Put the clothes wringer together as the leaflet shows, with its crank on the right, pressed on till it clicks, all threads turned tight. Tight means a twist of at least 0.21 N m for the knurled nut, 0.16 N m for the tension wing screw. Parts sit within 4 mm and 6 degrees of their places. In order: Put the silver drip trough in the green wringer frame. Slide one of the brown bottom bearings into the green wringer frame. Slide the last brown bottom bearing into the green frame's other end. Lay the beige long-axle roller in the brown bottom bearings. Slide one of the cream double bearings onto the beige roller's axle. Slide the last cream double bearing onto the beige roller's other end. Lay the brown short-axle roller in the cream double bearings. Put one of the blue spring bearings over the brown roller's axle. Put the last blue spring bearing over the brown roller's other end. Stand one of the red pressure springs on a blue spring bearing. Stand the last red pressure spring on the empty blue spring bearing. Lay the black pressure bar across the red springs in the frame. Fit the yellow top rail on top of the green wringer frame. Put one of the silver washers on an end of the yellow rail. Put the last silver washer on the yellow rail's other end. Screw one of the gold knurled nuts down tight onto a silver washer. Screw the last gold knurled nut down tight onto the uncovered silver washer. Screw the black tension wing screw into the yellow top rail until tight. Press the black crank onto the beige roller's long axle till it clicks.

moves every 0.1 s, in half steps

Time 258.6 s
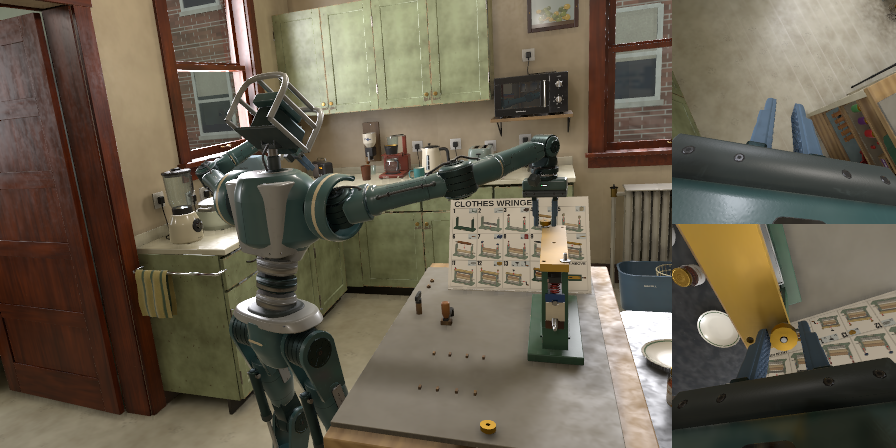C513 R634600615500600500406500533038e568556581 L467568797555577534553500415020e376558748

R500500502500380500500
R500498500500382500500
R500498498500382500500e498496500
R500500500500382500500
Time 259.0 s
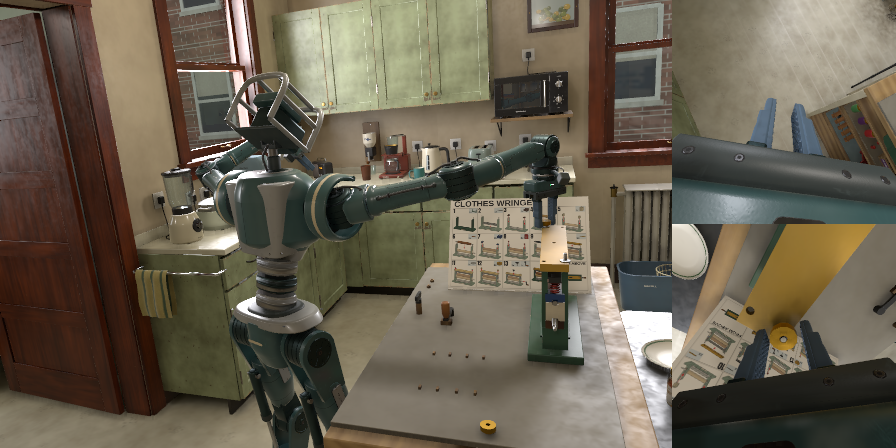C513 R634600615500600500415500447038e568556581 L467568797555577534553500415020e376558748

R500500502500382500500
R500500500500382500500
R500500500500382500500
R500500498500384500500
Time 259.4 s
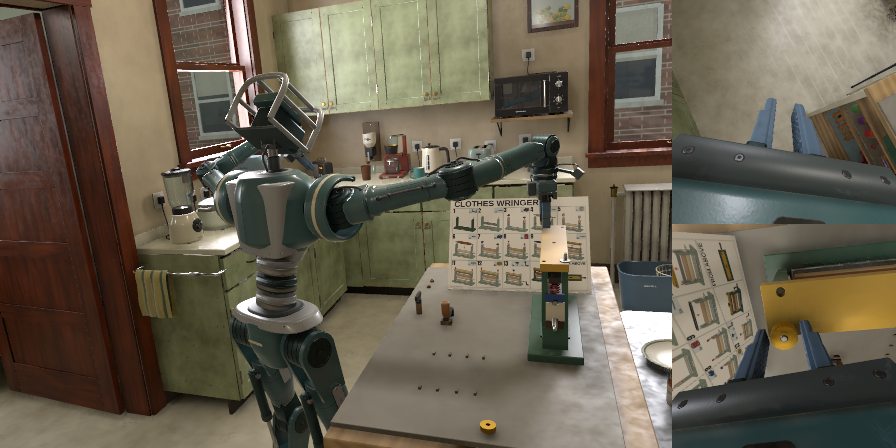C513 R634600616500600500488500401038e569557581 L467568797555577534553500415020e376558748

R500500500500382500500
R500500500500382500500e498494500
R500500500500382500500
R500498500500382500500
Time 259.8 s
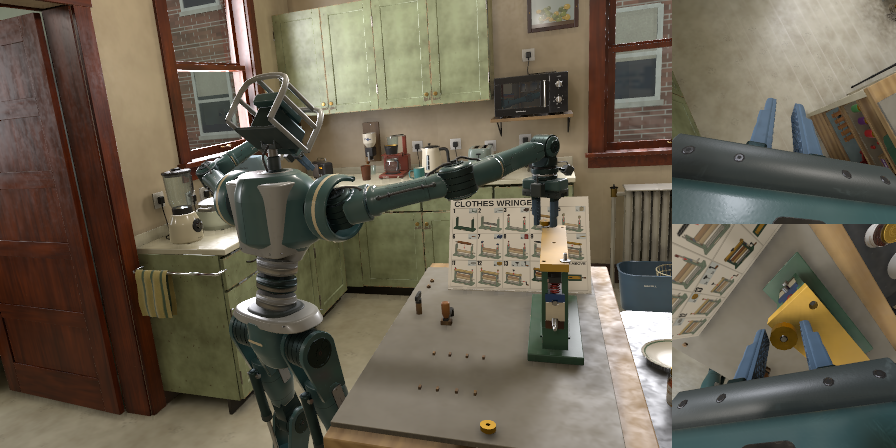C513 R634600616500600500569500428038e568556581 L467568797555577534553500415020e376558748

R500500500500382500500
R500502500500382500500
R500500500500382500500
R500500500500382500500
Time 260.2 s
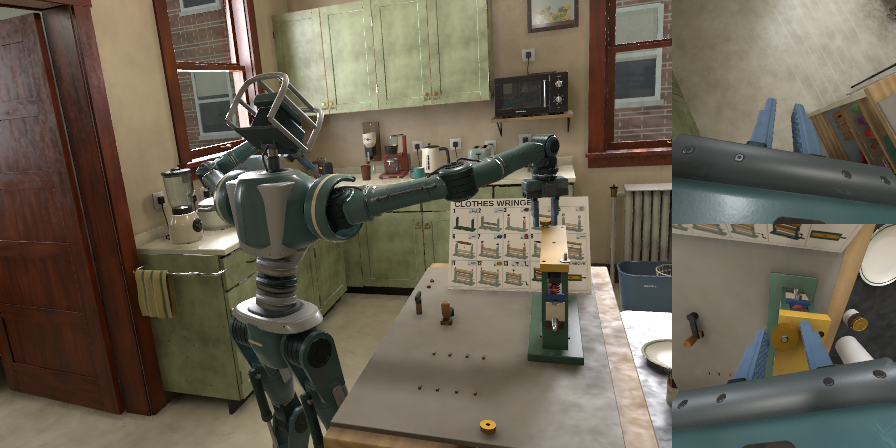C513 R634600616500600500600500509038e569557581 L467568797555577534553500415020e376558748

R500500500500382500500
R500500500500382500500e500496500
R500500500500382500500
R500500502500382500500
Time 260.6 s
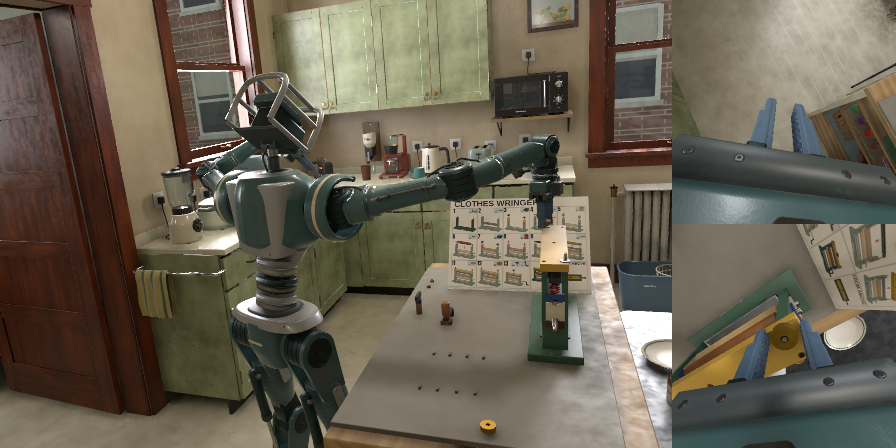C513 R634600616500600500556500583038e568557581 L467568797555577534553500415020e376558748

R500500500500388500500
R500500500500414500500
R500500500500446500500
R500500500500474500500
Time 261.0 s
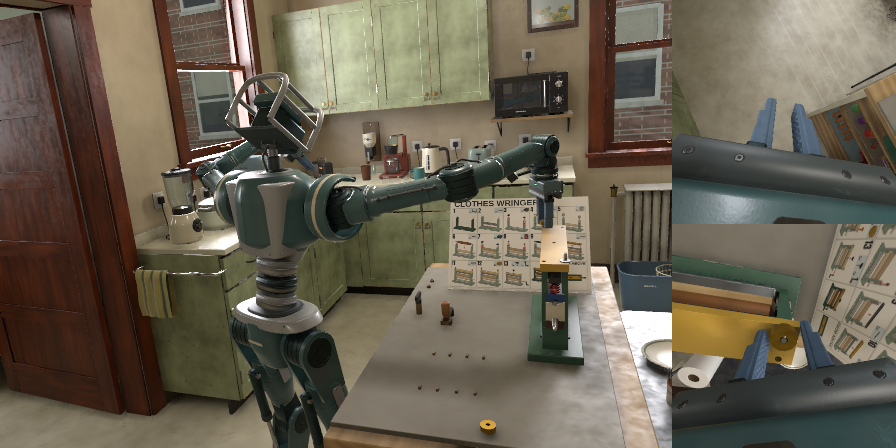C513 R634600616500600500494500600038e569558581 L467568797555577534553500415020e376558748

hold
hold
R500500500500550500483
R500500500500600500500
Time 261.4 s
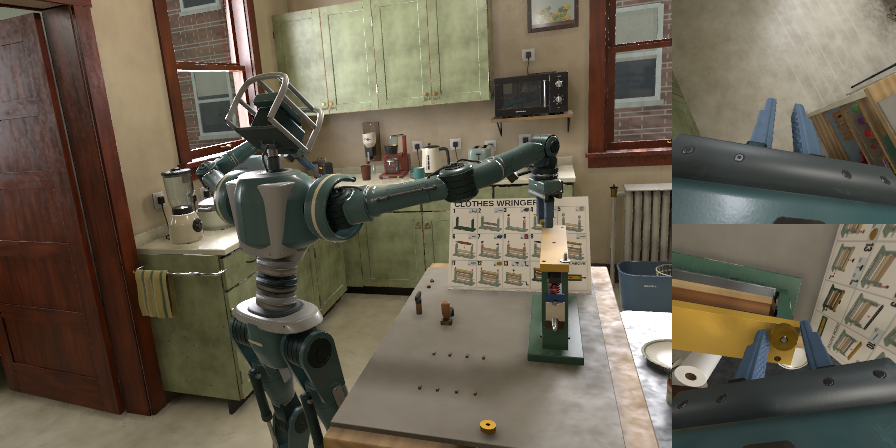C513 R634600616500600500505500600034e569558581 L467568797555577534553500415020e376558748

R500500500500616500500e501492502
R500500500500616500500
R500500500500618500500
R500500500500618500493
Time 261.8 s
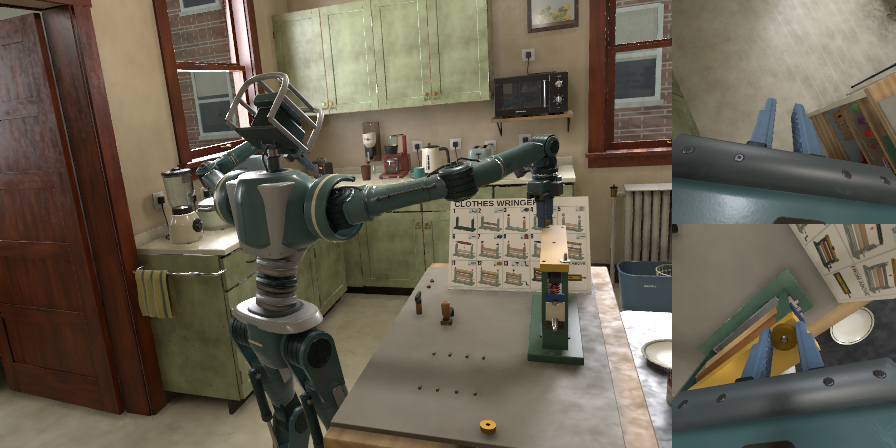C513 R634600616500600500580500560027e568557581 L467568797555577534553500415020e376558748

R500500498500618500504
R500500498500618500500
R500500498500620500500
R500500500500618500500e500494502
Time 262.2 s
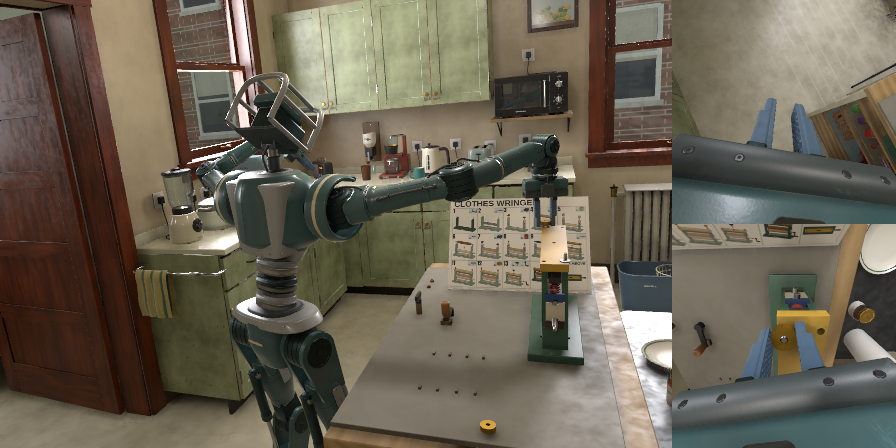C513 R635600616500600500597500475027e569558581 L467568797555577534553500415020e376558748

R498500500500618500500
R498500500500618500500
R498500500500618500500
R498500500500614500500
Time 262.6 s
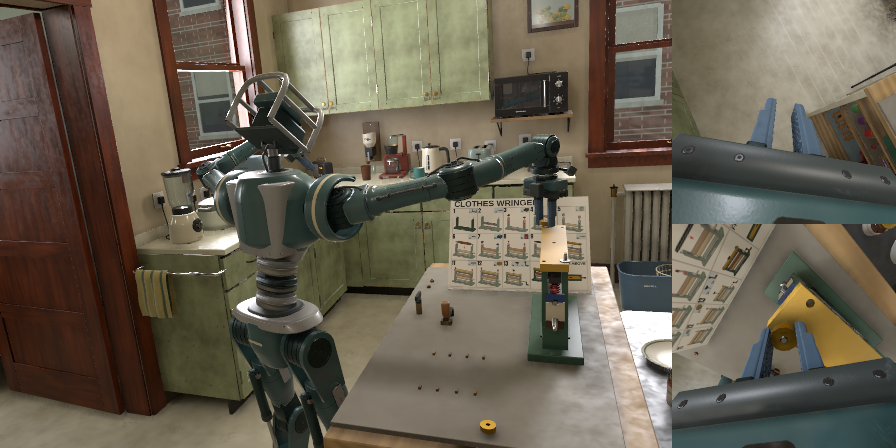C513 R635601616500600499541500409027e569557582 L467568797555577534553500415020e376558748

R498500500500596500500
R498500500500576500500
R498500500500566500500e497494497
R498500500500562500500
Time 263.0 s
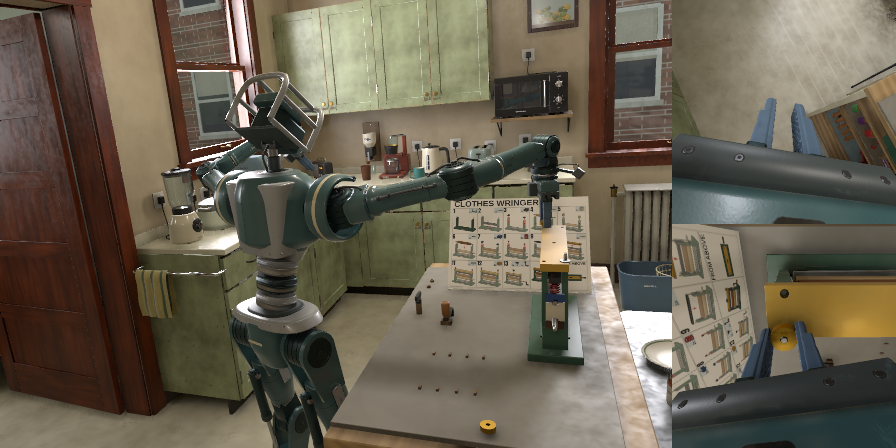C513 R635601615500600500480499402027e569557582 L467568797555577534553500415020e376558748

R498500501500562500500
R498500501500564500500
R498500501500564500500
R498500501500562500500
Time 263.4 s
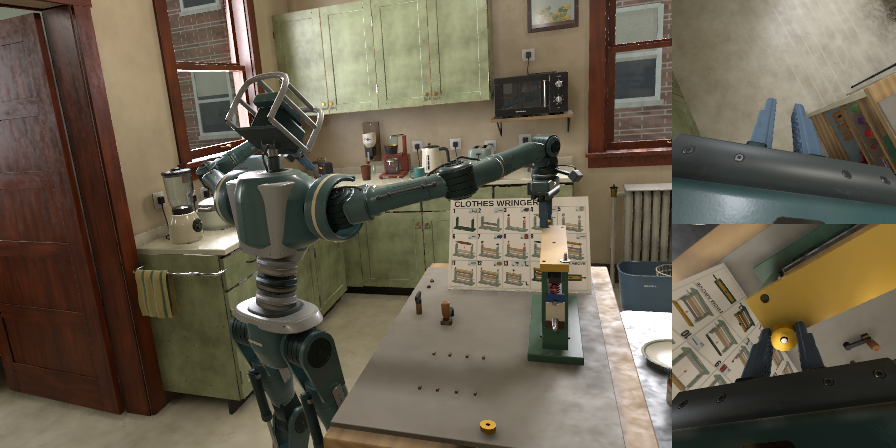C513 R635601615499600500437499422027e569556582 L467568797555577534553500415020e376558748

R498500501500562500500
R498500501500564500500
R498500501500564500500
R498500501500562500500
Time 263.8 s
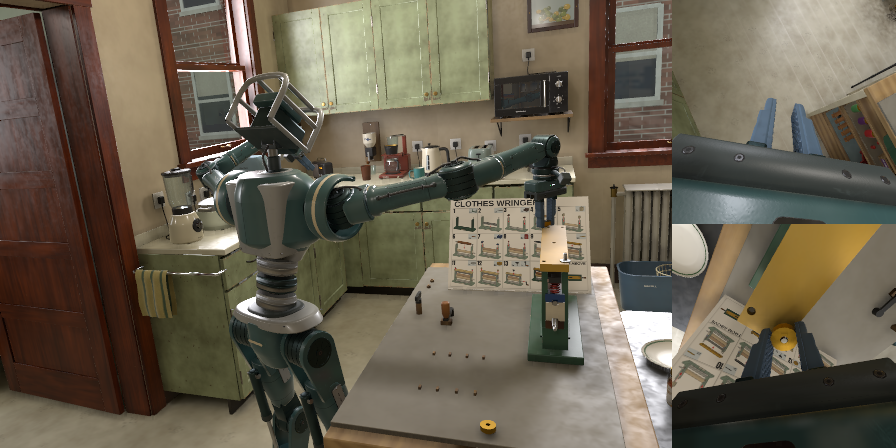C513 R635601615499600500408499460027e568557581 L467568797555577534553500415020e376558748

R500500502500562500500
R500500502500564500500
R500500502500564500500e498492500
R500500502500562500500
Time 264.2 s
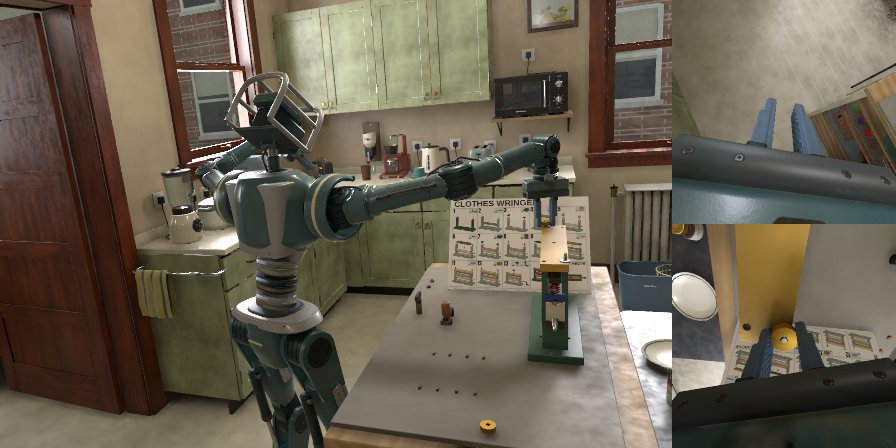C513 R634601615499600500400499501027e568556581 L467568797555577534553500415020e376558748

R500500502498562500500
R500500502498562500500
R500500502500560500500
R500500502500554500500
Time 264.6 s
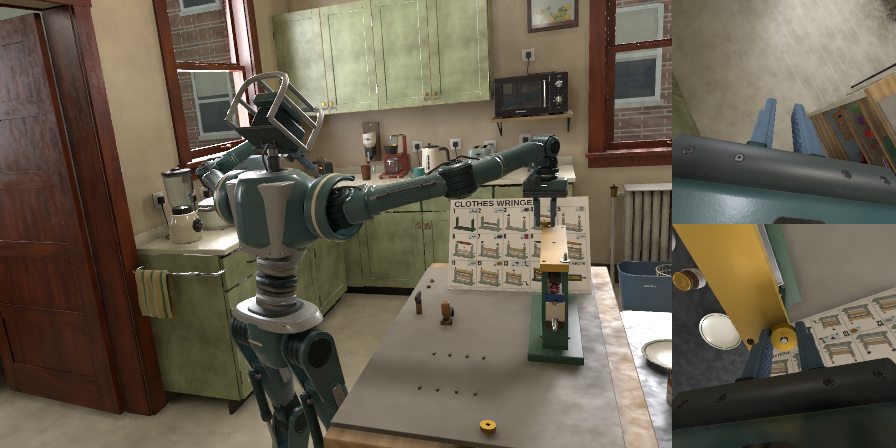C513 R634601615499600500414500551027e568556581 L467568797555577534553500415020e376558748

R500500502500532500500
R500500502500512500500
hold
hold
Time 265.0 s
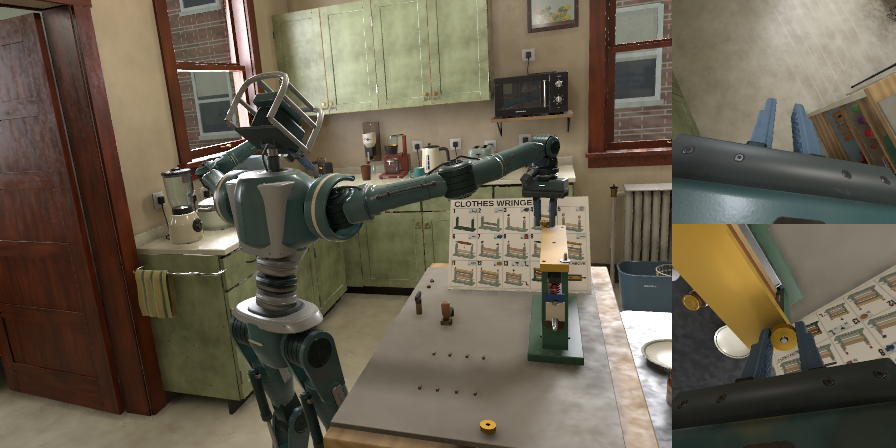C513 R634601615499600500423500564027e568556581 L467568797555577534553500415020e376558748

R500500502500448500511
R500500502500398500500
R500500500500382500500
R500500498500382500500
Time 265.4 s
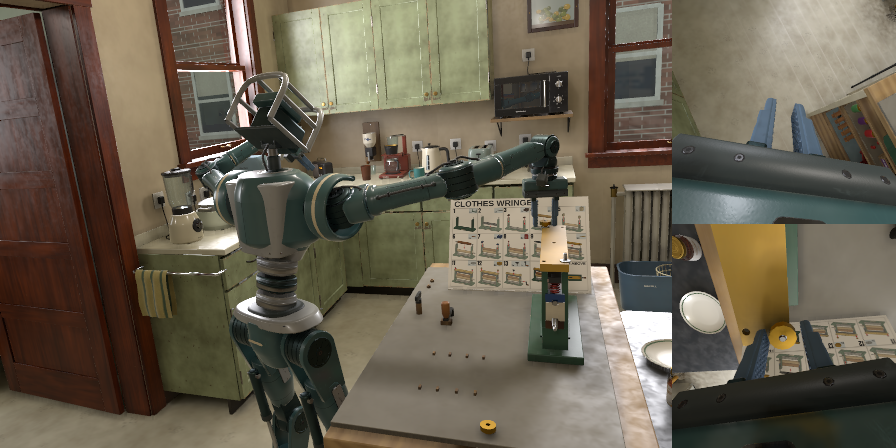C513 R634601616499600500400500509038e568556581 L467568797555577534553500415020e376558748

R500500498500384500500
R500500500500382500500e498496500
R500500500500382500500
R500498500500382500500
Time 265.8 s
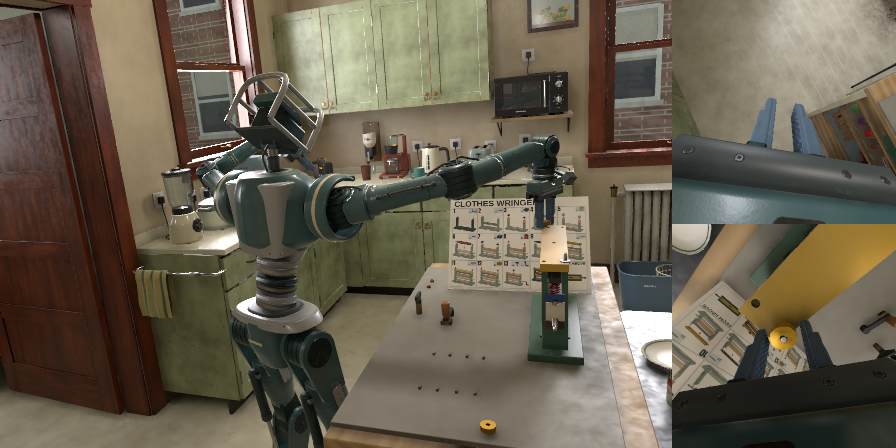C513 R634600616500600500430500429038e568556581 L467568797555577534553500415020e376558748

R500500500500382500500
R500500500500382500500
R500500500500382500500
R500500500500382500500
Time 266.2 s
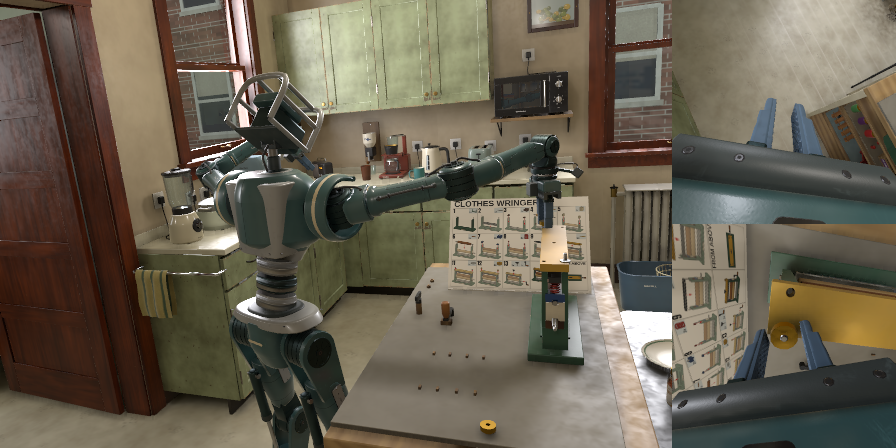C513 R634600616500600500511500401038e569557581 L467568797555577534553500415020e376558748

R500500500500382500500e500496500
R500500500500390500500
R502500500500430500500
R500500500500470500500
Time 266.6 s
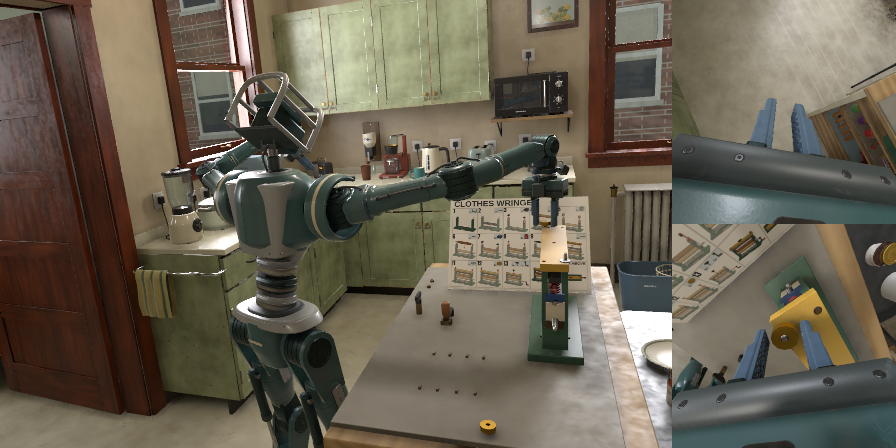C513 R634601616500600500575500434038e569557581 L467568797555577534553500415020e376558748

R500500500
hold
hold
R500500500500528500483
